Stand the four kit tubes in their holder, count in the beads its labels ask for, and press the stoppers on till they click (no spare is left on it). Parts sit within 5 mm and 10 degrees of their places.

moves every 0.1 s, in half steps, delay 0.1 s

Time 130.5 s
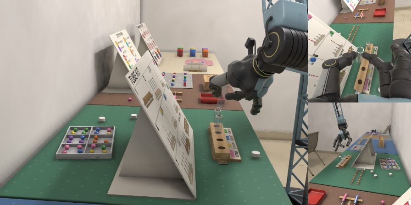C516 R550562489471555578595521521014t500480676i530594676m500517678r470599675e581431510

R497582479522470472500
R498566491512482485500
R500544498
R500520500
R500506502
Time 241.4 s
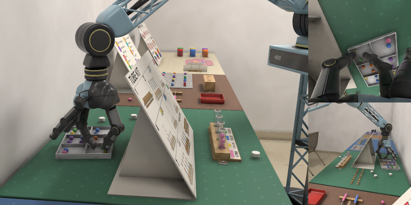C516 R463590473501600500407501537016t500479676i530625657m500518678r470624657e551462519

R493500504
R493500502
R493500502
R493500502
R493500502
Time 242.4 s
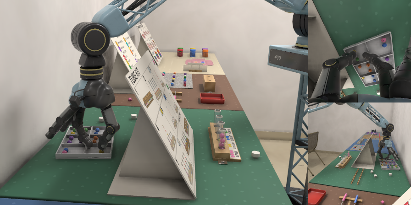C516 R460590474501600500407501537016t500479676i530625657m500518678r470624657e549465520

R493502502
R493502502t500500499
R495502503
R497502503
R500498502
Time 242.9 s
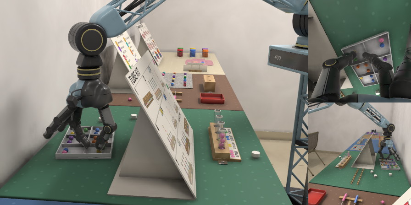C516 R458590474501600500407501537015t500479676i530625657m500518678r470624657e549466520

R504494499
R509492496
R509492496
R505494497
hold
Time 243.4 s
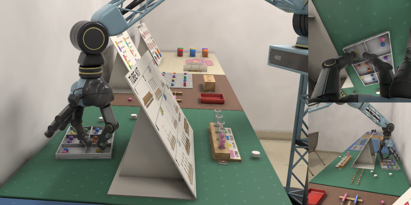C516 R459589474501600500407501537015t500479676i530625657m500518678r470624657e550464520

hold
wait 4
R511508499
R518516494
R516520494
R507518498t500501500m500498500
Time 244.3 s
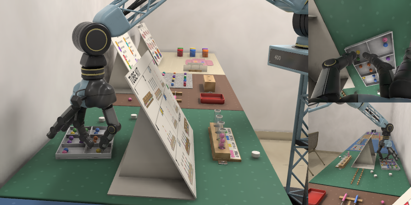C516 R460590474501600500407501537015t500479676i530625657m500518678r470624657e550463519

R502514500t500504500m500494500
R500508500
Rt500504500m500495500
R502506500t500504500m500493499
Rt500499500m500497499
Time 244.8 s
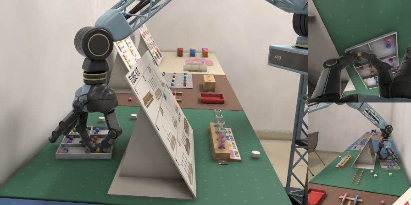C516 R462593473500600500407500538010t500482676i530625657m500515679r470624657e550464519

Rt500501499i500497503m500495498r500497503
Ri500494505r500495505
Rt500502499r500494505
Rr500498502
Ri500497503r500499501
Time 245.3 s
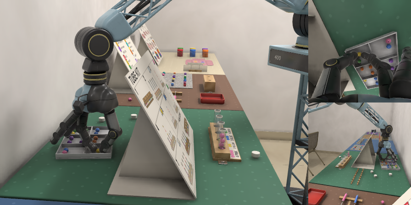C516 R462593473500600500407500538008t500483675i530620661m500514678r470620661e550464519

Rt500502500i500497502r500498501
Rr500499500
Ri500501499r500499500
Rr500498501
hold
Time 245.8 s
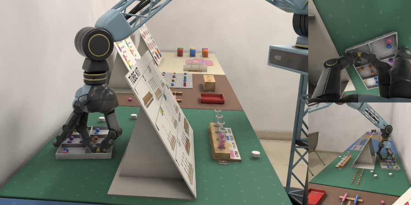C516 R462593473500600500407500537007t500483676i530613667m500514678r470618662e550464519

hold
R500500500
R500498500
R500494500
R502482500
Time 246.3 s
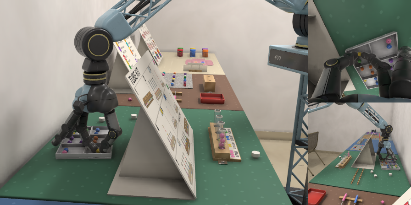C516 R462593473501600500407501537007t500483676i530616664m500513678r470616664e550464519

R502468500
R500440502500504500500
R499414504500508500500m500499500e514452516
R500402508500510500500t500501500i500508493m500500501r500509493
R500438508t500504500m500497501
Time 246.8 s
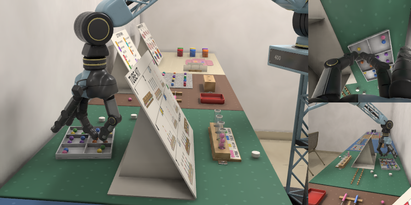C516 R462581474500600500408500540002t500484676i530616664m500510677r470616664e553457521

hold
R498504500500502498500t500504500m500496500
Rt500504500m500498500
R502498500500500500500t500502499i500502498m500496498r500498502
Rt500502499i500500499r500495504
